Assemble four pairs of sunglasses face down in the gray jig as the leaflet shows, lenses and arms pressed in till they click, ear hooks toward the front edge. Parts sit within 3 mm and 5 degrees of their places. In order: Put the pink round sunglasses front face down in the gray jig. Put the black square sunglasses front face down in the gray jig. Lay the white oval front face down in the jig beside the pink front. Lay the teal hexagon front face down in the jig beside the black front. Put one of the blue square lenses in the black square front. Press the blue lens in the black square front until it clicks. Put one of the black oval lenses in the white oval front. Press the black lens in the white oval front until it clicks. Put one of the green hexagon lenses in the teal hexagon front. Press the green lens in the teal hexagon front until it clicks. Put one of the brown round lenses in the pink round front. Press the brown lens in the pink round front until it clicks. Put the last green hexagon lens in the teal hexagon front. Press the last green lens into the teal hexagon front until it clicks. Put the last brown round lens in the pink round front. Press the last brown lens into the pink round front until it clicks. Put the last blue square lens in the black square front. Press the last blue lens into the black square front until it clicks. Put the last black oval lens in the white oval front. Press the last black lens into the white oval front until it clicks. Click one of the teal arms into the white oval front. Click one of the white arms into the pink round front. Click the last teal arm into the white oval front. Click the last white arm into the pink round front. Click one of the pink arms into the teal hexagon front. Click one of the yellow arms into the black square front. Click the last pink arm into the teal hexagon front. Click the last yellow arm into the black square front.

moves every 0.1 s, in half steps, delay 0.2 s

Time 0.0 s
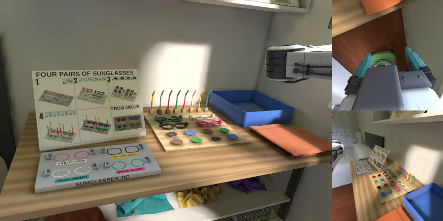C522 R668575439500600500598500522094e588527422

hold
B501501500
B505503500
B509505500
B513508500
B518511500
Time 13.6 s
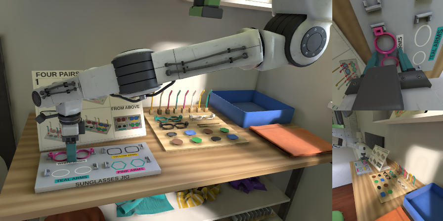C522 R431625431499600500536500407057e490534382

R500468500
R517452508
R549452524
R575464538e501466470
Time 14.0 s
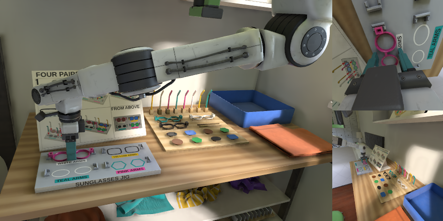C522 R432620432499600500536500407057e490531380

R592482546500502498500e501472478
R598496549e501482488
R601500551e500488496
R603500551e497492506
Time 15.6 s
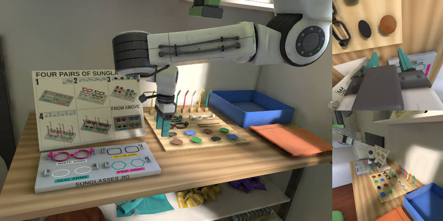C522 R513614474500600500533500406057e487528403

R527498608
R520500604
R517506595
R512514569e524508564
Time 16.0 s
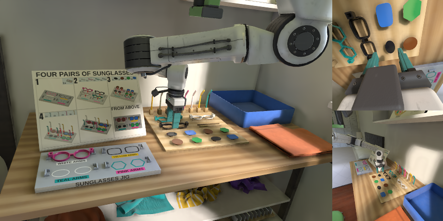C522 R520614496500600500534500406057e492531426

R506520538
R502518514
R500512504
hold
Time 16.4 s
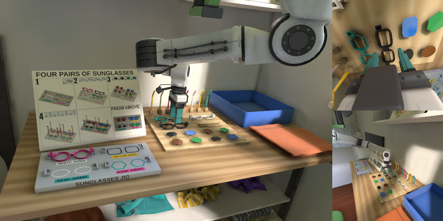C522 R523618509500600500534500406057e496534436

hold
hold
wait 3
R500514500500502500500
R500528500
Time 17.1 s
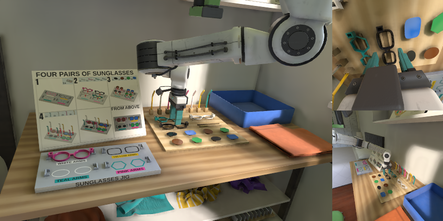C522 R523619509500600500533500406057e496534435

R500530500
R500524500
R500514500
hold
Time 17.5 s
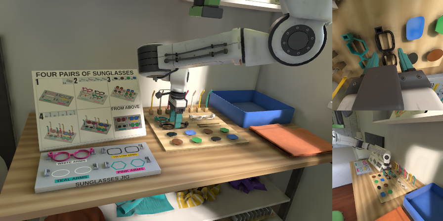C522 R523624509500600500533500405057e497538436

hold
R500500498500500500483
hold
hold
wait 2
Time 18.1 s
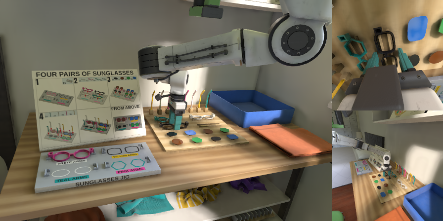C522 R523625509500600500533500405057e497538436

hold
R500496500
R500478500500500500494
R499460494
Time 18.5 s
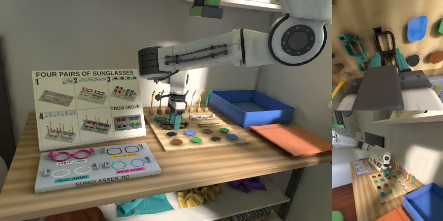C522 R523625509500600500533500405044e497538436

R494450468
R489452439e469462443
R484468413
R482488399
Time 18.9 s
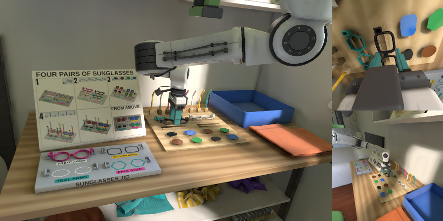C522 R521616502500600501533501405044e493532429

R480500394
R476500396498498500500e484486401
R464500399e491482402
R449500407e497482402
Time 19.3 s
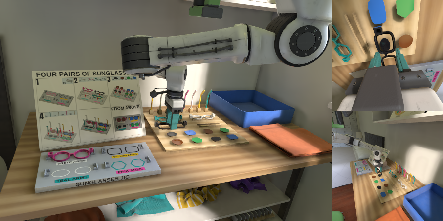C522 R516614480500600500533501406044e487529407

R432500421500498498500e502480409
R420500435
R409498444
R407500446
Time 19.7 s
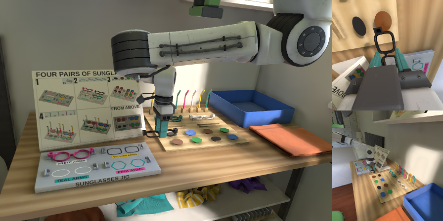C522 R502614463500600500534500406044e487525388

R405500447
R408502450500498502500e509492459
R422514457e507498473
R440526465
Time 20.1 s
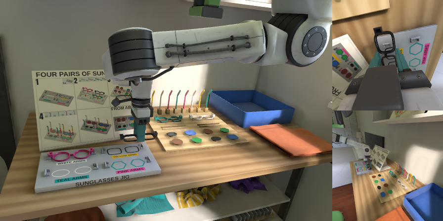C522 R482615452500600500535500406044e489523377

R468528482
R489524493
R500516500500500500500
R500506500
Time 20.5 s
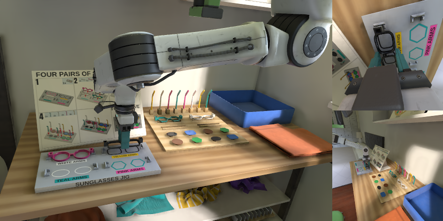C522 R473620448500600500535500406044e490526375

R500502500
hold
hold
hold
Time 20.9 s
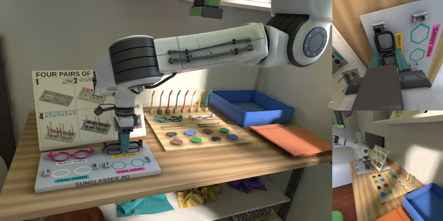C522 R473621448500600500535500406044e490527375

hold
R500508498
R498516498500498500500
R498518498
R500514500
hold
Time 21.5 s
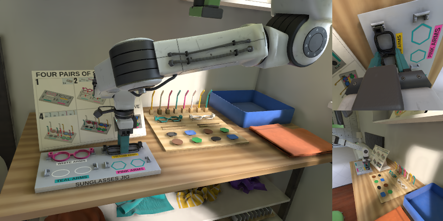C522 R473624447500600500536500407044e491529375

hold
hold
R500500500500500500511
hold
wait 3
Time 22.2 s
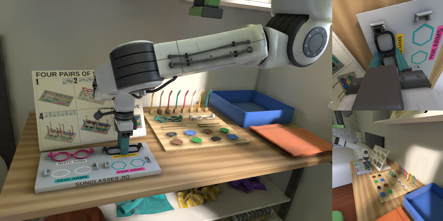C522 R473625447500600500536500407045e491530375

hold
R500488500
R500470500
R515456508
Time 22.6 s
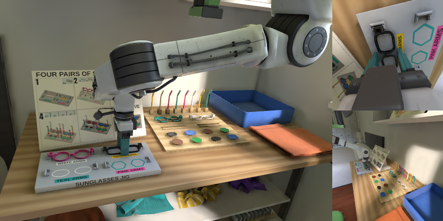C522 R473624447500600500536500407055e491529375

R541450521e493466505
R567460537e490472517
R584480547e490490531
R591494552500502500500e489502546
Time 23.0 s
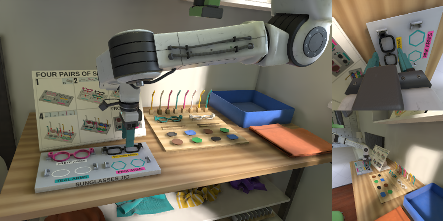C522 R481615452500600500536500407055e489523376

R593498552e490508552
R593500554e491512559
R593500556e492512569
R588498562e495516579
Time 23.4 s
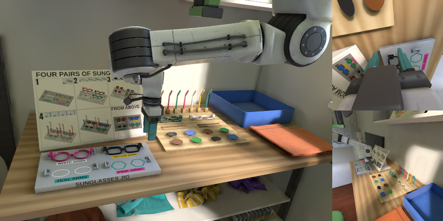C522 R501614463500600500535500406055e487525387

R581500569
R572500578500502500500
R564500585
R559498590
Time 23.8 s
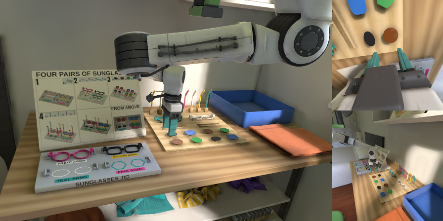C522 R519614477500600500535500406055e487529406

R557500590
R555500592e528510603
R555498592e534506603
R557498590e539508596
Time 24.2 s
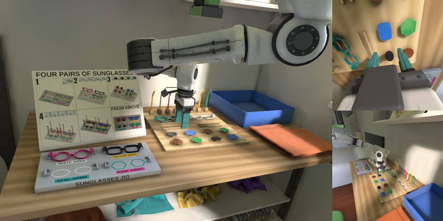C522 R532614497500600500534500406055e493532428

R557500590502502500500e545508591
R557500590
R555498592
R555498590
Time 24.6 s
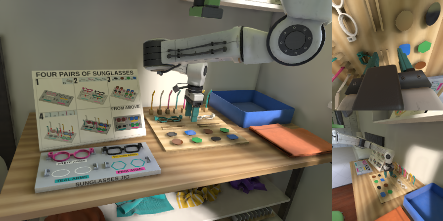C522 R544614516500600500534500406055e503534448

R557498590500502500500
R552502585
R545508575e568500563
R533514555
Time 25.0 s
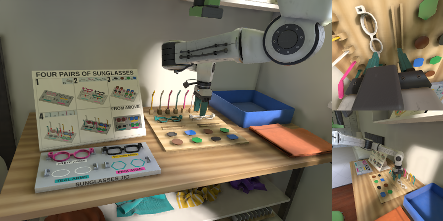C522 R557614535500600499533499406055e518536466

R515518528
R503518510
R500510502
R500504500
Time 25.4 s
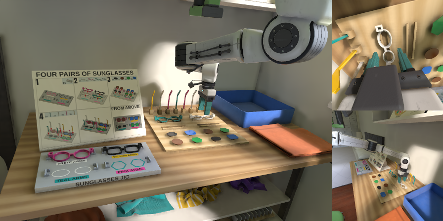C522 R561618543500600499533499406055e526537472

hold
hold
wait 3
R500514500
R500528500
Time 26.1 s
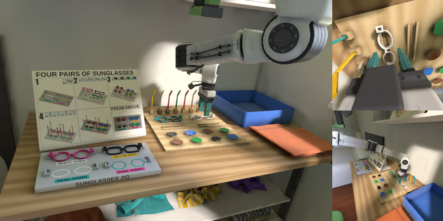C522 R562619543500600500533500406055e526537472

R500532500
R500524500
R500514500
hold
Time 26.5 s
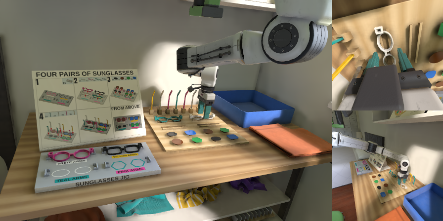C522 R561624543500600500533500406055e528541472

hold
hold
R500500500500500500471
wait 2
R500498498
hold
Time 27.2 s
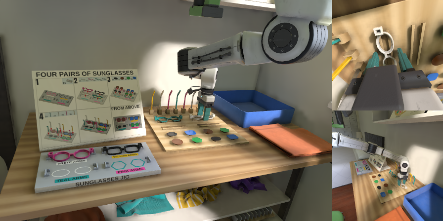C522 R561625543500600500533500406055e529541472

hold
hold
hold
hold
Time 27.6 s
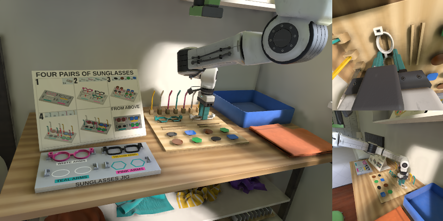C522 R561625543500600500533500406030e528541472

R500500500500500500494
R500488500
R500468500
R490454485e468472488
R473448457e442468466
R458460430e425476442
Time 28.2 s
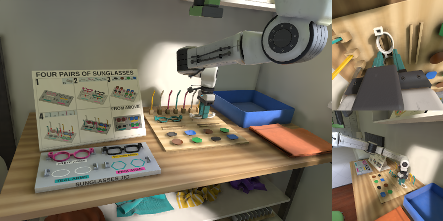C522 R561621543500600500533500406030e525538471

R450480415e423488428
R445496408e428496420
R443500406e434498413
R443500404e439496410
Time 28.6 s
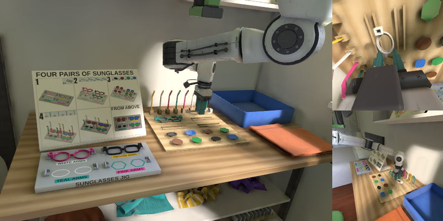C522 R551614528500600501533501406030e509534457

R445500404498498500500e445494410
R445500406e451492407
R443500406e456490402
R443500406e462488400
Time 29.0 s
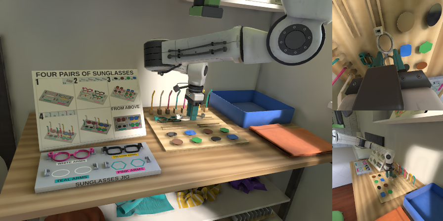C522 R539614508500600500534500406031e496533437

R443500406e468486397
R443500406e474484394
R443500408e480480396
R439500410
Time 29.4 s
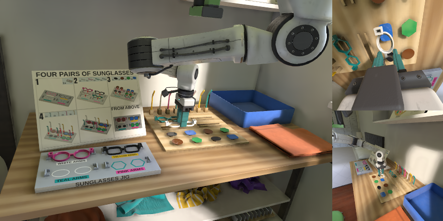C522 R526614487500600500534500406030e489530415

R434500413500498500500
R428498420
R423500424
R419500429
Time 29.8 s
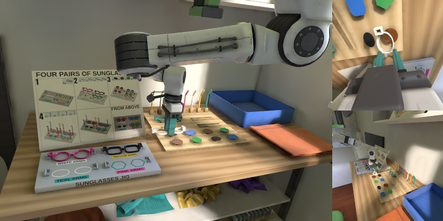C522 R512614468500600501535501406030e487526392

R417500429e512478428
R415500429
R414498432
R416498431
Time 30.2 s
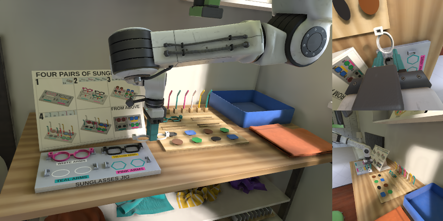C522 R494614453500600500534500406030e489522376

R416500431
R416500431498498500500e515494460
R416500431e512492468
R416498431e514498468
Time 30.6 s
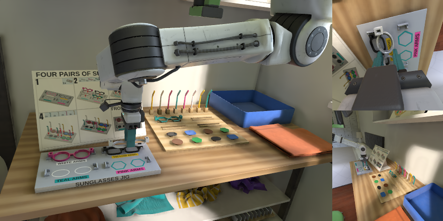C522 R475614438500600500535500406030e493521364

R418498431e513504474
R418500431e510508483
R416502431e507506489
R422510437e504514498
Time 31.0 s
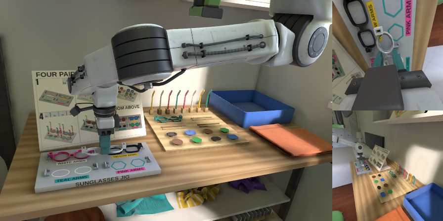C522 R456614424500600499535499406030e495522359

R435520447e501524506
R458528465e499526510
R480528486e499520510
R496522498
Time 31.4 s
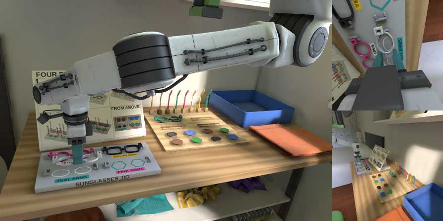C522 R441617411500600500535499406030e496526360

R500512500
hold
hold
hold
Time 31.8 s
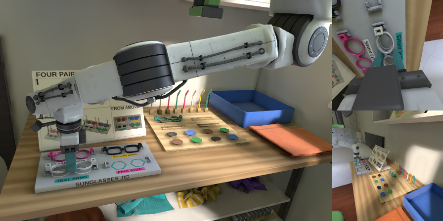C522 R439621410500600499535499406030e496528361

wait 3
R502508500502498500500
R502516500
R500516500502498500500
R500512500
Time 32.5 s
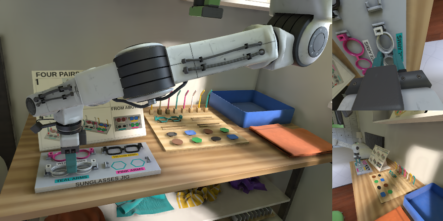C522 R439623410500600500536500407030e496530361

hold
hold
hold
R500500500500500500517
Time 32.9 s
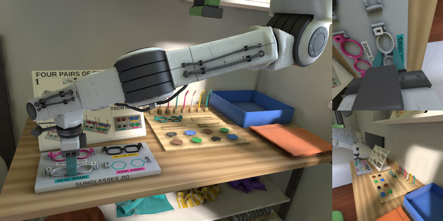C522 R439625410500600501536501407030e496531361

hold
hold
hold
hold
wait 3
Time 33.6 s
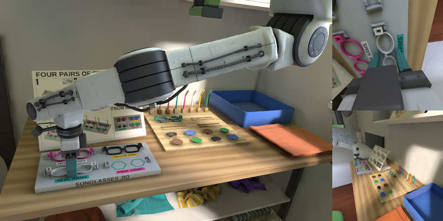C522 R439625410500600501536501407047e496531361

R500496500
R500478500
R504460504
R529452523e500460484
R555454544e498458486
R573472560e497468494
